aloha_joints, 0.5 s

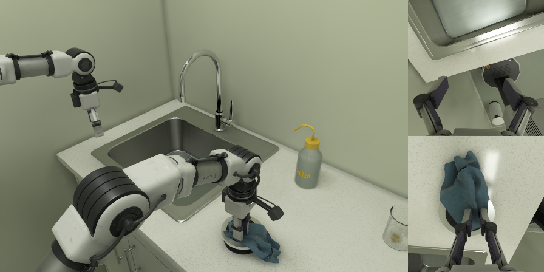R joints 135 7 66 -6 -69 78, 662 -319 964, 0 0 -100, -99 -15 0, 14. L joints 154 -5 74 5 -80 -19, 578 201 1108, 0 0 -100, -35 -94 0, 96. Torso joints 519. Camera 210 -680 1632, 58 61 -54, 70 -71 -5
[2.690, -0.095, 1.297, 0.089, -1.390, -0.328, 1.00, 2.349, 0.130, 1.147, -0.103, -1.196, 1.366, 0.15, 0.519]

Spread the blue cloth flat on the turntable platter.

[2.682, -0.095, 1.286, 0.088, -1.394, -0.327, 1.00, 2.296, 0.121, 1.081, -0.095, -1.217, 1.364, 0.56, 0.519]
